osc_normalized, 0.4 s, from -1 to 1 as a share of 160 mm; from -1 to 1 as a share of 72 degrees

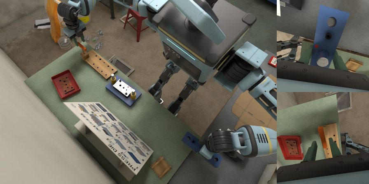R 422 -506 166, -1 0 -100, -100 -6 1, 36. L 360 387 85, 1 0 -100, 99 11 1, 56. Base. Camera 690 226 938, -34 -29 -89, -72 70 4

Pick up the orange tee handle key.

[-0.001, -0.006, -0.217, -0.001, 0.001, 0.007, 0.34, 0.000, 0.000, 0.000, 0.000, 0.000, 0.000, 0.17, 0.000, 0.000, 0.000]
